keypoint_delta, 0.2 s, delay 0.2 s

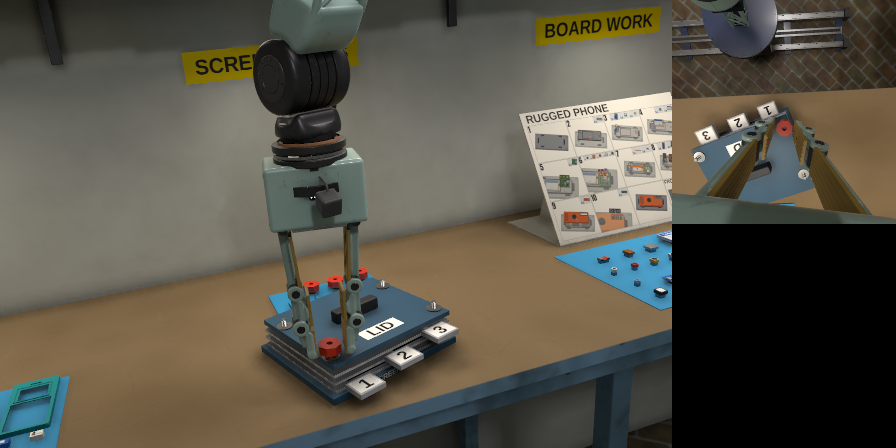R -43 384 699, 0 100 0, -99 0 -13, 37. Base. Camera 1277, -3 31 95, 100 9 0

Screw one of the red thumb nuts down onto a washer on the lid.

R501500499487500501509500503 B500500500
